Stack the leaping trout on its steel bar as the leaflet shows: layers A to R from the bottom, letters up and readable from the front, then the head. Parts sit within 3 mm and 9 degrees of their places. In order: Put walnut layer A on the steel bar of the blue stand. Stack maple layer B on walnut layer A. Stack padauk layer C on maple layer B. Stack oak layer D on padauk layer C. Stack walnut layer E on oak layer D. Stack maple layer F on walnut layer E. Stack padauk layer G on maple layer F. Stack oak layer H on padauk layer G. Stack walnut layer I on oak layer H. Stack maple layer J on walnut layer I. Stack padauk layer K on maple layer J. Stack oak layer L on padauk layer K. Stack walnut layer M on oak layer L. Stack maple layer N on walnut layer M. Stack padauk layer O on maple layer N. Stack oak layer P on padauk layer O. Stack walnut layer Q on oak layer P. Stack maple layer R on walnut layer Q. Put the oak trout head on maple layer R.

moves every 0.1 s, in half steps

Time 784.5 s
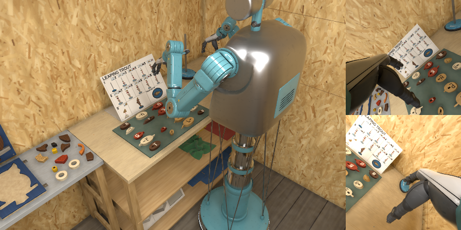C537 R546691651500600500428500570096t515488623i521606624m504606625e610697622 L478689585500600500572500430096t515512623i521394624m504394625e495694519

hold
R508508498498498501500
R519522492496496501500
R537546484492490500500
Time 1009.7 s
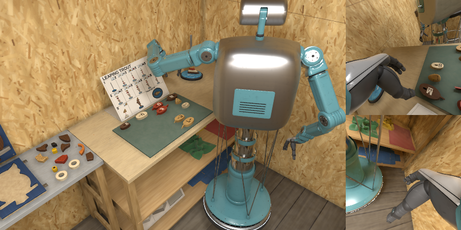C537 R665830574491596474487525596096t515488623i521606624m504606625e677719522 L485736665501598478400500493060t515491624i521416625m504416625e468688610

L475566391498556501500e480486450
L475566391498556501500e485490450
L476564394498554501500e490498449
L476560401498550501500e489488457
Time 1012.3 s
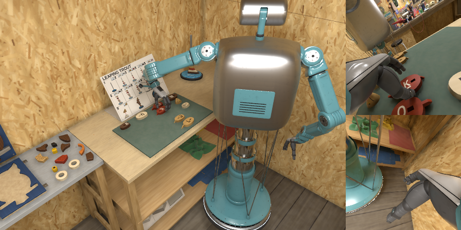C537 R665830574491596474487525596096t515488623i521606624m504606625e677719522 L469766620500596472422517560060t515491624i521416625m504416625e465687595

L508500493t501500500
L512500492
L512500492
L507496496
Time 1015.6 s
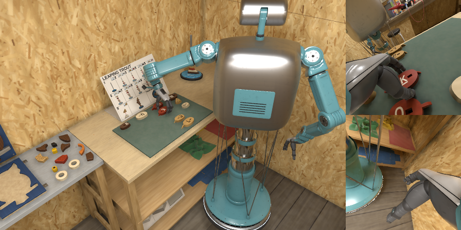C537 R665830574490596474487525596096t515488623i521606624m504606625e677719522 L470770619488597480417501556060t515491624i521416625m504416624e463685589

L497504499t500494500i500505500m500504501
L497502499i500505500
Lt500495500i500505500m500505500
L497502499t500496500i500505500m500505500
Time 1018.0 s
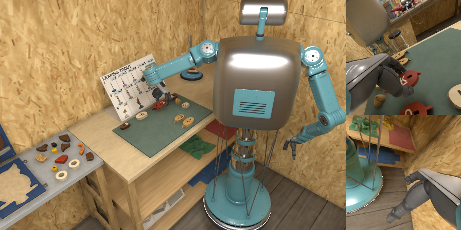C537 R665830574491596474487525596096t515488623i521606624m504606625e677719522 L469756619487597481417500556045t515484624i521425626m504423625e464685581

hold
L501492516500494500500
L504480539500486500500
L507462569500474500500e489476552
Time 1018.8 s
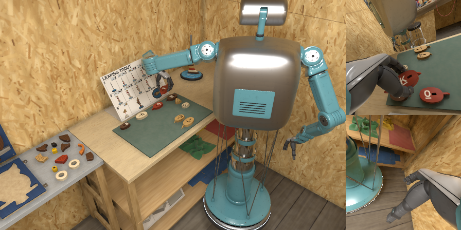C537 R665829574491596474487525596096t515488623i521606624m504606625e677719522 L473743644494597477404500526045t515484624i521425626m504423625e462677599

L508460573502472499500e503472549
L507466563502476499500e505478542
L504466561503476501500e507490536
L504466561501476502500e511506534
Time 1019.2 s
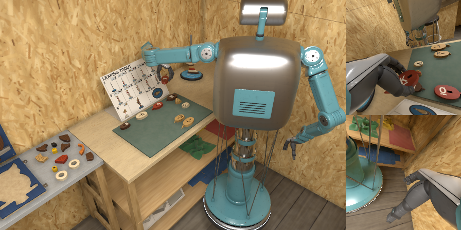C537 R665830574491596474487525596096t515488623i521606624m504606625e677719522 L474734658498597476400500507044t516484625i521425626m504423625e463672609

L506468561500478500500
L507468563502478499500t500494499
L510460572502472499500
L514446592502462499500
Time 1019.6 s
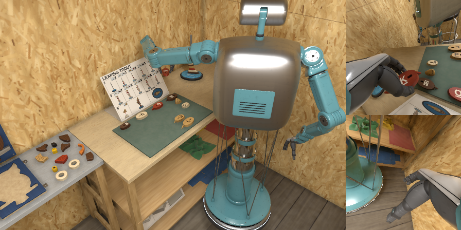C537 R665830574491596474487525596096t515488623i521606624m504606625e677719522 L476728670502597476400500491045t516484625i521425626m504423625e467678617

L525432601501454502500
L538424597501448502500
L547418590503444501500
L553416584503442501500
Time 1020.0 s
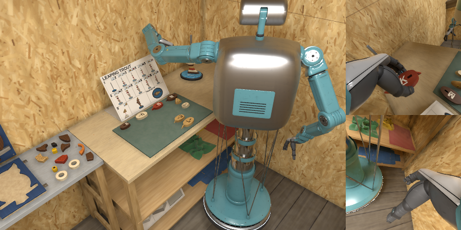C537 R665830574491596474487525596096t515488623i521606624m504606625e677719522 L484712693511597479412500453045t516484624i521425626m504423625e473678628

L556414581503442501500
L559414582502440499500
L557418583502442499500
L554424582502444499500
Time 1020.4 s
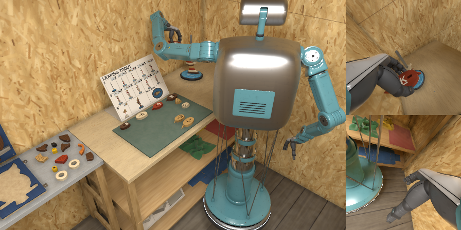C537 R665830574491596474487525596096t515488623i521606624m504606625e677719522 L496694710518597485439499421045t516484624i521425626m504423625e478674635

L551440583503450501500
L543464585503460501500
L535486587502468499500t499493499
L530498585502472499500
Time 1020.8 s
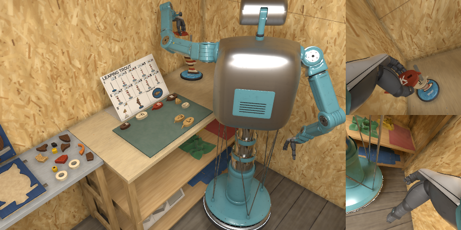C537 R665830574491596474487525596096t515488623i521606624m504606625e677719522 L506685728522597491466499406044t515484624i521425626m504423625e488670647

L524504572503478501500
L517504549503486503500
L509502529503492501500
hold
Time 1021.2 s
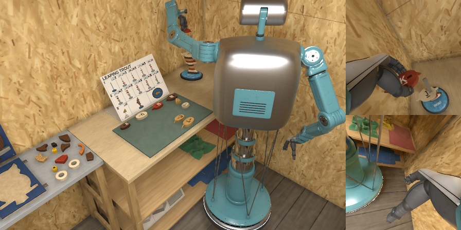C537 R665830574490596474487525596096t515488623i521606624m504606625e677719522 L510685739523597494478499403044t514484624i521425626m504423625e497665653

hold
hold
hold
hold
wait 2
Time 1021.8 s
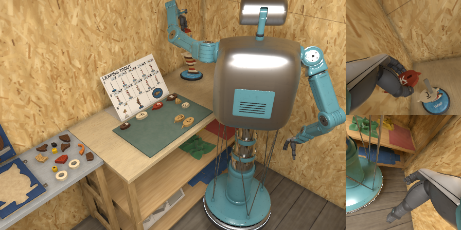C537 R665830574491596474487525596096t515488623i521606624m504606625e677719522 L510685740523597495478500402044t514484624i521425626m504423625e497665653

L507502496t501494500
L514502490
L520504483500498500500
L525504480
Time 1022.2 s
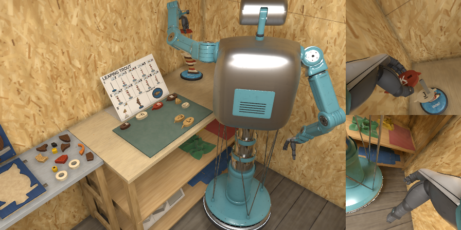C537 R665830574491596474487525596096t515488623i521606624m504606625e677719522 L512686738523597495479500402045t515484625i521425626m504423625e496668652

L525506480500498500500
L522506483
L515508489
L508510493
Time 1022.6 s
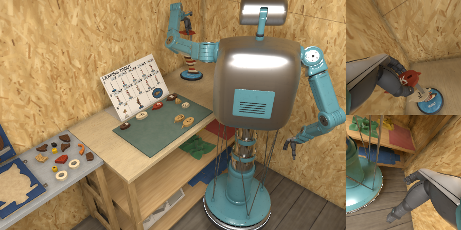C537 R665830574491596474487525596096t515488623i521606624m504606625e677719522 L517688734522597495480500402045t515484625i521425626m504423625e493673649

L503510497
L502512499
L500514500
L500512500
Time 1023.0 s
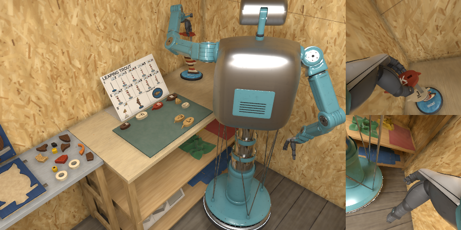C537 R665830574491596474487525596096t515488623i521606624m504606625e677719522 L517690734523597495479500402045t515484625i521425626m504423625e492674649

L500508500
hold
hold
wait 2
L500504500t502493499i499504499
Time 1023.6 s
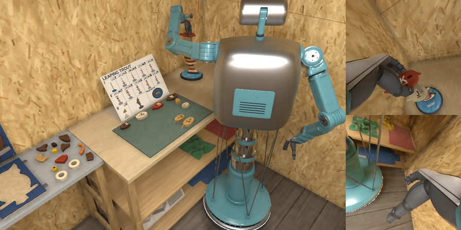C537 R665830574491596474487525596096t515488623i521606624m504606625e677719522 L517691734523597495479500402045t515484625i521425626m504423625e492675648

L500512500
L500524500
L500536500
L500552500
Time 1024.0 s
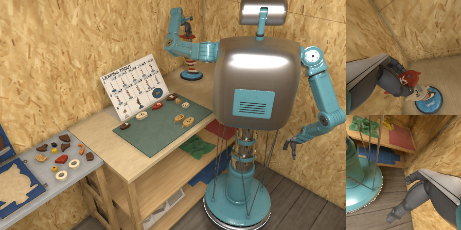C537 R665830574491596474487525596096t515488623i521606624m504606625e677719522 L517694734523597495479500402044t515484624i521425625m504423625e492677647

L500564500
L501574502
L501578502
L500578500
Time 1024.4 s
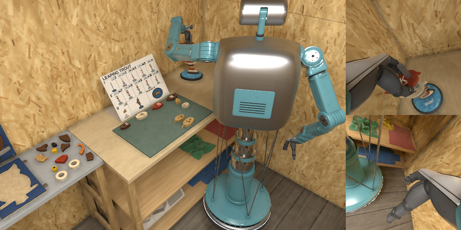C537 R665830574491596474487525596096t515488623i521606624m504606625e677719522 L517711734523597495479500402045t515484624i521425625m504423625e491684644

L500574500
L500558500
L502540499
L500524500t500493499
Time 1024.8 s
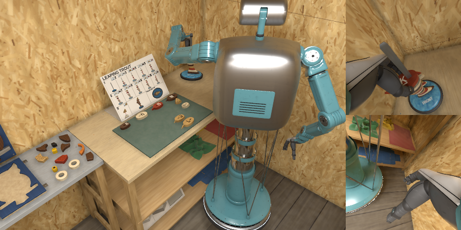C537 R665829574491596474487525596096t515488623i521606624m504606625e677719522 L517723734523597495479500402044t516484624i521425625m504424625e492689642

L500514500
hold
L500504500
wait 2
L500502500t500495500i500503500
L500500500t500498500i500501500m500501500
Lt500501500i500499500m500499500
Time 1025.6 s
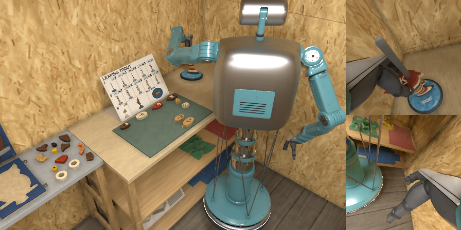C537 R665830574491596474487525596096t515488623i521606624m504606625e677719522 L517725734523597495479500402046t515485624i521424625m504423625e492690642

Lt500501500i500499500m500498500
L494496502t500502500i500498500m500498500
L486488502t500502500i500497500m500497500
L473474506t500505500i500494500m500495500
L463464507t500504500
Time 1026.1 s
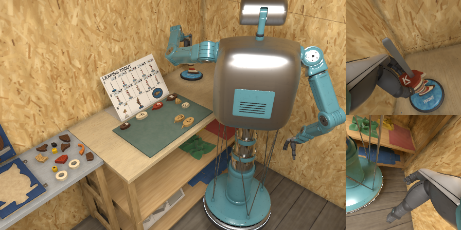C537 R665830574491596474487525596096t515488623i521606624m504606625e677719522 L514722734523597495479500402052t515488624i521420625m504419625e492688643

L456462501
L457462490
L465468463i500499500
L474476435
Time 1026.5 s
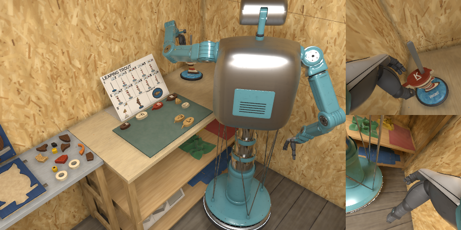C537 R665830574490596474487525596096t515488623i521606624m504606625e677719522 L506715733523597495480500402058t515490624i521417625m504417625e487684641

L482484414e424494417
L488488407
L495492424
L498496453
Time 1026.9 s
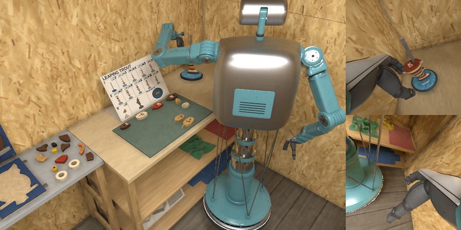C537 R665829573491596474487525596096t515488623i521606624m504606625e677719522 L502712714522597496480501402058t515490624i521417625m504417625e472681624

L500498479
L500500494
hold
hold
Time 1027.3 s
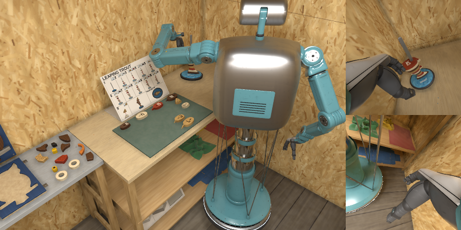C537 R665830574491596474487525596096t515488623i521606624m504606625e677719522 L502711711523597495479500402058t515490624i521417625m504417625e470680621

B500500503
B502497510
B504494521
B507491532
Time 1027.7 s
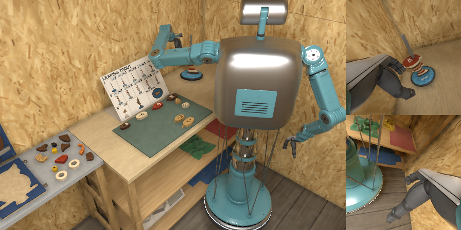C537 R667830578492596473482525595096t515488623i521606624m504606625e680719525 L498711708523597496484500401058t515490624i521417625m504417625e470680618

B509488542
B511486551
B513484559
B514482565
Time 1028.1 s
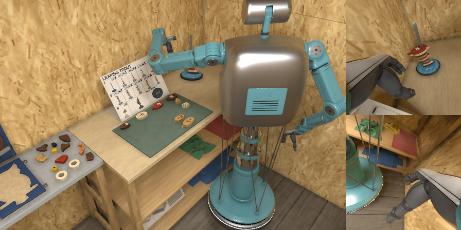C537 R670829591496596473469525592096t515488623i521606624m504606625e692719543 L485711696523597500498500400058t515490624i521417625m504417625e470680602

B515480570
B516479574
B517479577
B517479577
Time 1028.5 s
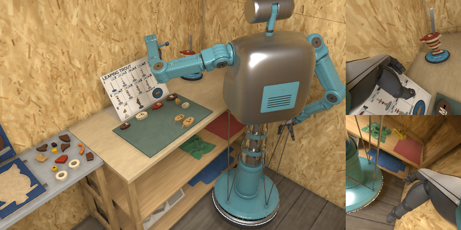C537 R673830617503596472447525581096t515488623i521606624m504606625e704719572 L466711671523597506524500403058t515490624i521417625m504417625e475680579

B517480576
B517480573
B515481569
B513483563
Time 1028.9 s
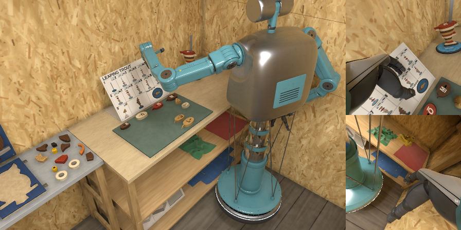C537 R669830639509596473430525567096t515488623i521606624m504606625e710719603 L456711647521597510544500410058t515490624i521417625m504417625e485680558

B512485556
B511487547
B508489538
B506492528
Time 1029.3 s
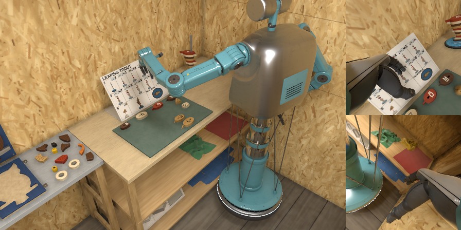C537 R664830653512596475421525557096t515488623i521606624m504606625e709719624 L452712630519597513556500417058t515490624i521417625m504417625e494680546

B503495517
B501498507
hold
hold
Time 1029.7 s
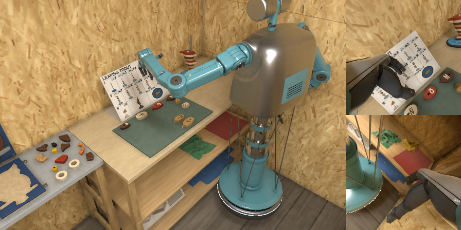C537 R663830654513596475420525555096t515488623i521606624m504606625e709719628 L451711628519597513558500419058t515490624i521417625m504417625e496680543

hold
hold
Le501510504
Le504528513
Le509544522
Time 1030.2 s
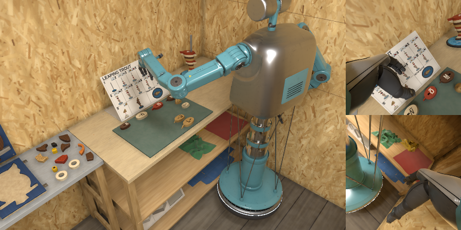C537 R663830654513596475420525555096t515488623i521606624m504606625e709719628 L451711628519597514558500418058t515490624i521417625m504417625e496683544

Le511550530
Le511550534
Le510542532
hold
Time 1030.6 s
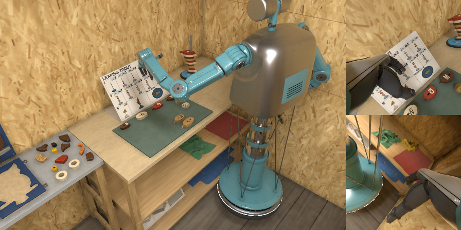C537 R663830654513596475420525555096t515488623i521606624m504606625e709719628 L451711628519597514558500419058t515490624i521417625m504417625e499693551

hold
hold
L512510490500498500500
L525522480500496500500
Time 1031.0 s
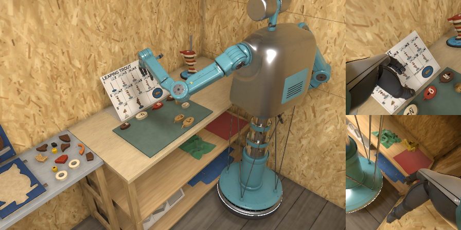C537 R663830654513596475420525555096t515488623i521606624m504606625e709719628 L452712627519597514559500419058t515490624i521417625m504417625e499694550

L545544463500492500500e538536448
L564560449500488500500e559550434
L575570439500486500500e578556426
L578572434500486500500e591556430
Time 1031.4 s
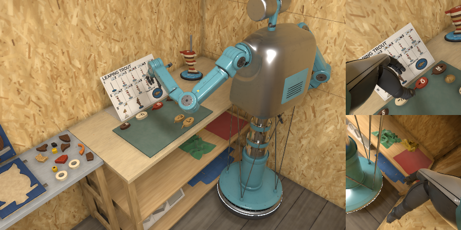C537 R663830654513596475420525555096t515488623i521606624m504606625e709719628 L462722619517597515564501423058t515490624i521417625m504417625e511703537

L580576433499488498500
L580576433497490499500
L581576435497492499500
L581574435499494498500
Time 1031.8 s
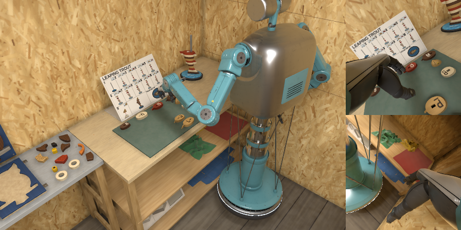C537 R663829654513596475420525555096t515488623i521606624m504606625e709719628 L481740603516597516571500429058t515490624i521417625m504417625e534713524

L577572437499496498500
L572566440498496501500
L567558446498494501500
L562548451499492498500
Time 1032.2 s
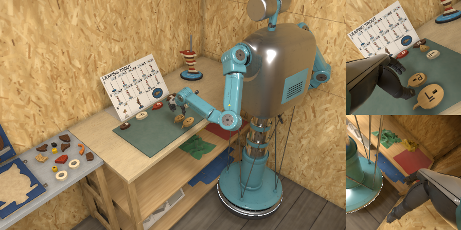C537 R663830654513596475420525555096t515488623i521606624m504606625e709719628 L497754589515597517574500432058t515490624i521417625m504417625e559714516

L549534462499492498500
L532522473500494500500
L515510487
L505504496
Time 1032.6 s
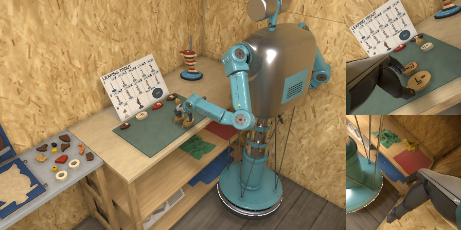C537 R663830654513596475420525555096t515488623i521606624m504606625e709719628 L504759583514597518577500436058t515490624i521417625m504417625e571712514

L500502500499500498500
hold
L500500500
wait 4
L501500502
hold
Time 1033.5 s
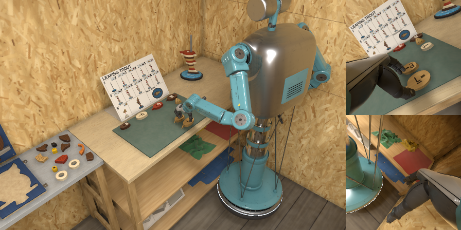C537 R663830654513596475420525555096t515488623i521606624m504606625e709719628 L504759583515597517577500436058t515490624i521417625m504417625e571712514

hold
hold
L504504505
L508510512
L515518521
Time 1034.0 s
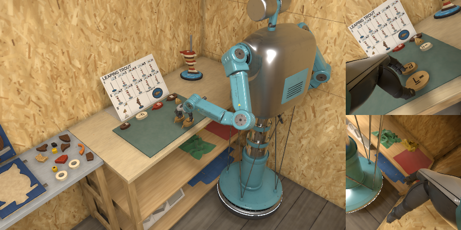C537 R663830654513596475420525555096t515488623i521606624m504606625e709719628 L505760584515597517577500436058t515490624i521417625m504417625e571712514

L520526525
L520528523
L515526521e510508512
L509520514e500500500
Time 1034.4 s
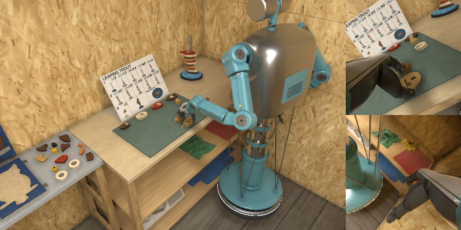C537 R663830654513596475420525555096t515488623i521606624m504606625e709719628 L509765590515597517577500436058t515490624i521417625m504417625e574715518

L506514506e498496494
L506510498e502494493
L509508495e506494494
L510506493e510494493
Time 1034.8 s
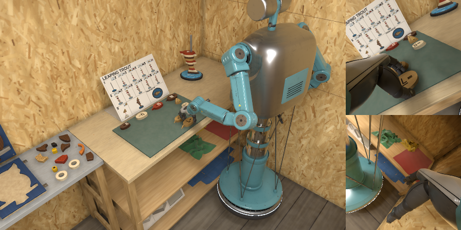C537 R663830654513596475420525555096t515488623i521606624m504606625e709719628 L510768590515597517577500436058t515490624i521417625m504417625e574714517

L510502493e513494494
L510500491e513492494
L508500491e511492495
L505504496e505496496
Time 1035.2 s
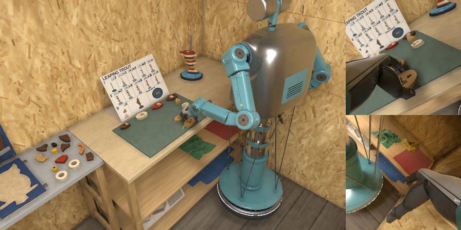C537 R663830654513596475420525555096t515488623i521606624m504606625e709719628 L512768588515597517577500436058t515490624i521417625m504417625e576713516

L500506500e502500499
L498512501e501502502
L500514500e501502502
Le503502501
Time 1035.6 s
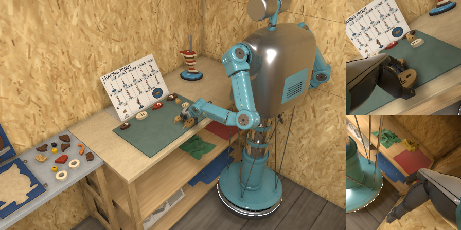C537 R663830654513596475420525555096t515488623i521606624m504606625e709719628 L512770588514597518577500436058t515490624i521417625m504418625e576713516

L502508499m500499501
L502508499499498498500m500499501
hold
L502506499499500498500m500498502
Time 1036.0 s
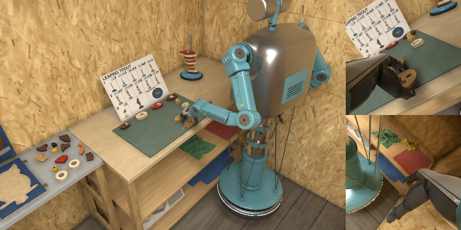C537 R663830654513596475420525555096t515488623i521606624m504606625e709719628 L512770588514597518577501436058t515490624i521417625m504418624e577713516

Lt500497500i500503500m500502501
L502504499t500495500i500505500m500504501
L502500499t500495500m500505501
Lt500495500i500505500
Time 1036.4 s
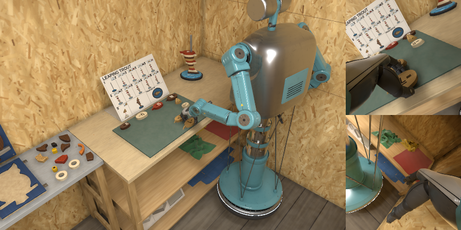C537 R663830654513596475420525555096t515488623i521606624m504606625e709719628 L512770588514597518577501436050t515486624i521421625m504421626e577713516

Lt500496500i500505500m500505500
Lt500496500i500505500m500506500
Lt500501500i501500500
Lt500497500i500502500m500501500
Lt500492499i500504499m500501499
hold
L499500498t500492499i500505499m500503499
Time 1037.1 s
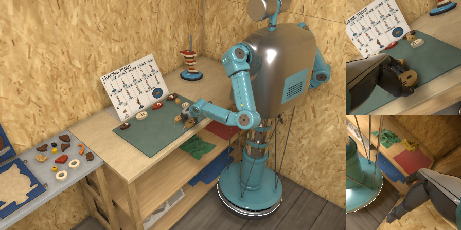C537 R663830654513596475420525555096t515488623i521606624m504606625e709719628 L512770588514597518577501436045t515484624i521425625m504423625e577713516

L499490498
L500474500
L501454502
L500440500
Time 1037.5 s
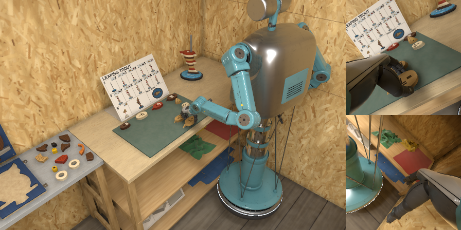C537 R663830654513596475420525555096t515488623i521606624m504606625e709719628 L512766588514597518577500436044t515484624i521425625m504423625e576712515

L500448500
L500464500
L500482500
hold
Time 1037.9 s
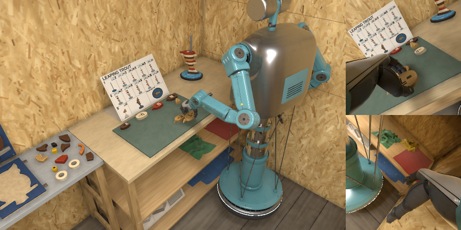C537 R663830654513596475420525555096t515488623i521606624m504606625e709719628 L512756588514597518577500436044t515484624i521425625m504423625e575710513

hold
hold
L486492510500502500500
L469482522500504500500
L443468539500506500500
